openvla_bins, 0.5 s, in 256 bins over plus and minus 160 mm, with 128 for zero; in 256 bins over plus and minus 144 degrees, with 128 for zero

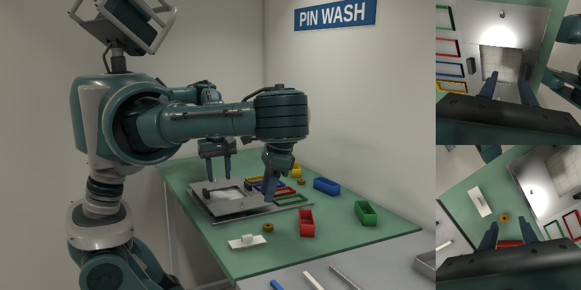R 128 126 947, -19 93 30, -6 -32 95, 44. L 4 97 1118, 7 95 31, -97 13 -19, 44. Base. Camera 484, -4 -96 -27

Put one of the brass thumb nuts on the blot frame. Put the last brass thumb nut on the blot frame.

133 155 114 127 135 140 102 217 108 164 136 146 130 101 128 128 128
